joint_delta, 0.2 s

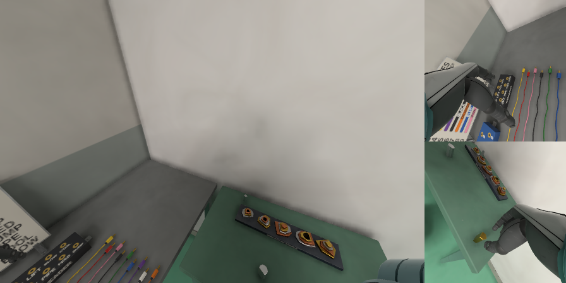R joints -66 -13 65 102 99 -51 -74, -123 -483 71, 0 0 -100, 90 -45 0, 19, tips 15 23 124, 15 71 126, 6 43 74. L joints 110 82 -122 129 51 -55 61, 409 341 257, 0 0 -100, -100 0 0, 96, tips 15 12 123, 21 -106 124, 4 -106 125. Torso joints 468. Base. Head -25 30. Camera 108 -38 690, 79 -37 -50, -42 -91 0

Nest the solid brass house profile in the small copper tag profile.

R501503466487506531480493t500504501i500494500m500500500 L499499499499498501501500 T501 B500500500 E501501
